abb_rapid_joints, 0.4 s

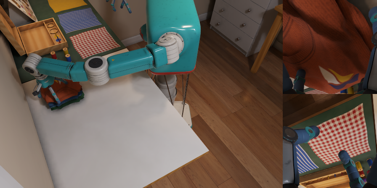R joints 101 90 -74 142 112 -81 24, 303 -258 199, 9 8 -99, 64 76 12, 44, tips 0 -29 123, 96 0 108, 0 29 123, -96 0 109. L joints 82 42 -70 43 -80 89 48, 612 292 67, -8 -18 -98, 85 50 -16, 126, tips 0 72 123, 96 0 108, 0 -72 123, -90 0 114. Torso joints 370. Base. Camera 174 1105 982, -1 -65 -76, -100 1 0
T_ROB_R: MoveAbsJ [101.1,89.8,-73.6,141.9,112.1,-80.5,23.7], vmax, fine, tool0;
T_ROB_R: g_MoveTo 44.0;
T_ROB_R: Set_thumb [0.0,-28.6,123.1];
T_ROB_R: Set_index [96.2,0.0,108.4];
T_ROB_R: Set_middle [0.0,28.8,122.7];
T_ROB_R: Set_ring [-96.1,0.0,108.6];
T_ROB_L: MoveAbsJ [82.1,42.0,-70.3,43.2,-80.1,89.2,47.8], vmax, fine, tool0;
T_ROB_L: g_MoveTo 126.1;
T_ROB_L: Set_thumb [0.0,71.5,123.4];
T_ROB_L: Set_index [96.1,0.0,108.4];
T_ROB_L: Set_middle [0.0,-71.9,123.0];
T_ROB_L: Set_ring [-89.8,0.0,113.9];
Set_torso [370.3];
Set_base [0.0,0.0,0.0];

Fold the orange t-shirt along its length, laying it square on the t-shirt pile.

T_ROB_R: g_MoveTo 44.2;
T_ROB_R: Set_thumb [0.0,-28.7,123.1];
T_ROB_R: Set_index [96.0,0.0,109.2];
T_ROB_R: Set_middle [0.0,29.0,122.7];
T_ROB_R: Set_ring [-96.1,0.0,108.4];
T_ROB_L: MoveAbsJ [81.3,41.8,-70.2,43.1,-79.9,88.6,47.6], vmax, fine, tool0;
T_ROB_L: g_MoveTo 121.4;
T_ROB_L: Set_thumb [0.0,68.3,123.5];
T_ROB_L: Set_index [97.1,0.0,108.4];
T_ROB_L: Set_middle [0.0,-67.8,123.0];
T_ROB_L: Set_ring [-95.8,0.0,108.9];
Set_base [-0.2,0.0,0.0];
